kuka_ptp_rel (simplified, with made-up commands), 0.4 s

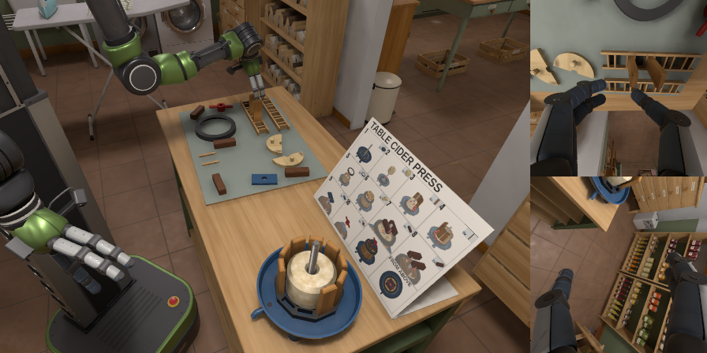R joints -8 -16 133 0 -106 0, 458 -169 295, 76 10 -64, 63 9 77, 126, tips 0 -75 146, 12 74 147, -12 74 147. L joints 64 4 95 -34 -76 -103, 248 670 167, 15 14 -98, -70 72 -1, 34, tips 0 26 146, 12 -25 146, -12 -25 146. Torso joints 822. Base. Camera 818 -306 773, -36 65 -67, 87 49 1

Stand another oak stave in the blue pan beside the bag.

L: PTP_REL {A1 1.24, A2 1.38, A3 -4.83, A4 -0.50, A5 2.55, A6 2.26}
L: GRIP(34.8)
